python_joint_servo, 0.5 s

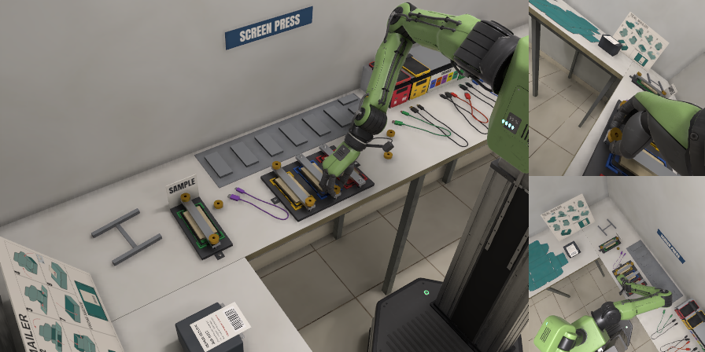R joints -53 67 122 -31 66, 282 -350 51, 1 0 -100, 100 2 1, 20, tips 10 29 124, 23 63 125, 4 64 126, -10 42 56. Torso joints 781. Base. Camera 994 440 1128, -37 -61 -70, -86 52 -1
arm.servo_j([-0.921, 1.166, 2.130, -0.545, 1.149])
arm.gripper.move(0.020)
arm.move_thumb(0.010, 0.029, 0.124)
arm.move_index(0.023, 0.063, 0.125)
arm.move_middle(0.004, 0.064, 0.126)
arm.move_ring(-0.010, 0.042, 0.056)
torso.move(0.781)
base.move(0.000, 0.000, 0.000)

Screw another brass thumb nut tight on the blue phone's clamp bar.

arm.servo_j([-0.922, 1.169, 2.133, -0.548, 1.154])
arm.gripper.move(0.036)
arm.move_thumb(0.015, 0.020, 0.124)
arm.move_index(0.024, 0.072, 0.125)
arm.move_middle(0.005, 0.071, 0.125)
arm.move_ring(-0.010, 0.041, 0.062)
torso.move(0.780)
